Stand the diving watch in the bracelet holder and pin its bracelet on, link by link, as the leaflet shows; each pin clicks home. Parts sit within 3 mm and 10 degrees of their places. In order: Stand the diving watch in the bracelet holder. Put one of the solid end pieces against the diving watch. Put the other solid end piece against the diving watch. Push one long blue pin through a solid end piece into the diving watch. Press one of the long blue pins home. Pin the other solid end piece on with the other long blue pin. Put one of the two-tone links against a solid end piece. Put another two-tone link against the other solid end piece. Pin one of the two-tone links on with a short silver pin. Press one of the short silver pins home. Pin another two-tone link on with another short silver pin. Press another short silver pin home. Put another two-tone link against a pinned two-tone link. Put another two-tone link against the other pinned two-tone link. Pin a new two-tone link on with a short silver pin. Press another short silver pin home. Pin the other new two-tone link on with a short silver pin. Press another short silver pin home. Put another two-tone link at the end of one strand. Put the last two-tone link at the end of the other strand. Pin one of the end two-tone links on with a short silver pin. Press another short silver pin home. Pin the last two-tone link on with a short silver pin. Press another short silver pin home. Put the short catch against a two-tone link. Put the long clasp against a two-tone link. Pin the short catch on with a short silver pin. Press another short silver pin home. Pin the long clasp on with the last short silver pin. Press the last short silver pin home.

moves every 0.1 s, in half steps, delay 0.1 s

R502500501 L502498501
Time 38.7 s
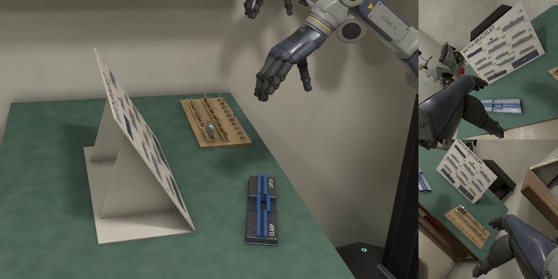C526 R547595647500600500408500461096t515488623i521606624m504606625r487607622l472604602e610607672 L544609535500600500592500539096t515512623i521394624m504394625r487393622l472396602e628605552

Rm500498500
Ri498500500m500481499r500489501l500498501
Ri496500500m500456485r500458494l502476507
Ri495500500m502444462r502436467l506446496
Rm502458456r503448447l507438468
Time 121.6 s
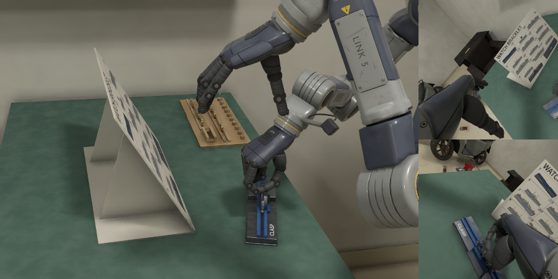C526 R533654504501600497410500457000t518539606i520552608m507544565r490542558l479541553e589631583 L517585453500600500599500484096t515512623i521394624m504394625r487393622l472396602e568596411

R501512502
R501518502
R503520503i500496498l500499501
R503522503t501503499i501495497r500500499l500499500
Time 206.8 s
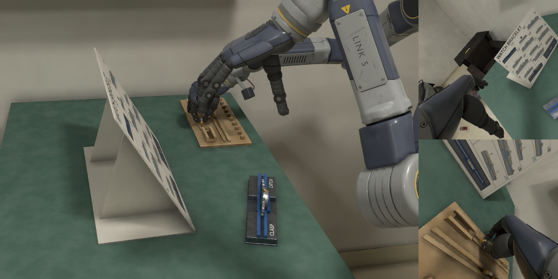C526 R500662613492593537403500478000t515538625i516556626m507544574r490540566l479539560e604613625 L517584453500600500599500484096t515512623i521394624m504394625r487393622l472396602e568596411

Rt500503499i500497499
Rt501506498i501495498m500500497r500500498l501501498
Rt501506497r500500497
Rt501508498i501492498m500500497l501500497
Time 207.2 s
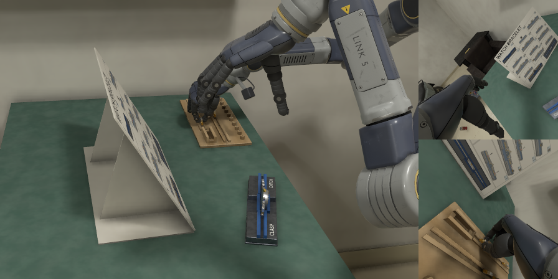C526 R500662613492593537403500478000t515539625i516555626m507544573r490540565l479539559e604613625 L517584453500600500599500484096t515512623i521394624m504394625r487393622l472396602e568596411

R502498501m500500497r500500497l500500498
R502488501
R502474499m500500497r500500497l500500498
R503454495500496500500
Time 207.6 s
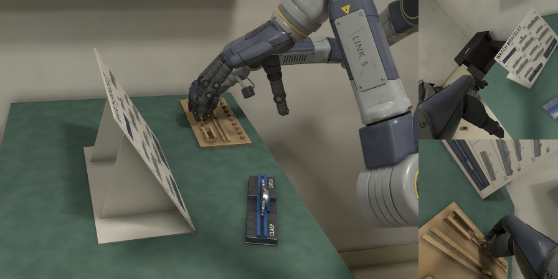C526 R500660613492593537403500478000t515539625i516555626m507544569r490540562l479540556e604613626 L517584453500600500599500484096t515512623i521394624m504394625r487393622l472396602e568596411

R507440487500492500500
R512442472500482500500m500500498r499501499l500501499e499472520
R516456455498470499500e503474519
R521476435500454500500e509482515
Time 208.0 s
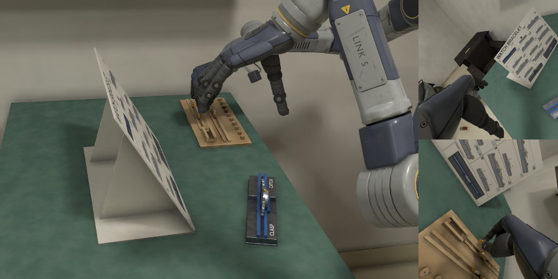C526 R502648607487593535407500464000t515539625i516554626m507544566r490540560l479540554e604607630 L517584453500600500599500484096t515512623i521394624m504394625r487393622l472396602e568596411

R526490418500444500500e510488511
R530498411500438500500e504488509
R530500409498436499500
R529500408498436499500
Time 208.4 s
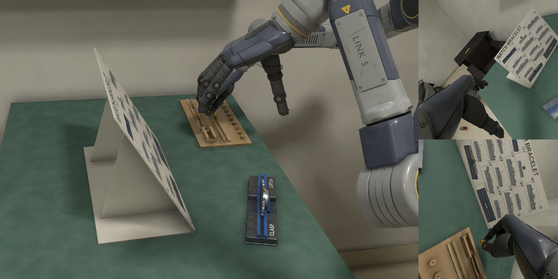C526 R507647588473593526431500427000t515539625i516554626m507544566r490541559l478540554e605605632 L517584453500600500599500484096t515512623i521394624m504394625r487393622l472396602e568596411

R529498406498434499500
R529498406500434500500
R529500408500434500500
R529500408498436499500
